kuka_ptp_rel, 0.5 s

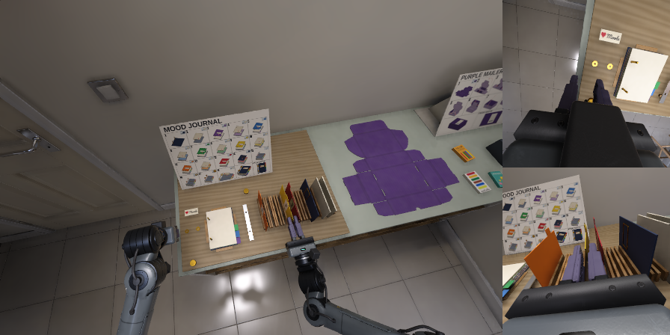R joints 3 32 -77 82 66 7 -141, 414 -155 906, 98 21 0, 21 -98 0, 13. L joints -21 6 -4 125 20 -90 -2, 355 279 946, 25 5 -97, 21 -98 0, 30. Torso joints 574. Base. Head 0 62. Camera 224 0 1688, 47 0 -88, 0 -100 0

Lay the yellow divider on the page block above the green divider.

R: GRIP(0.0)
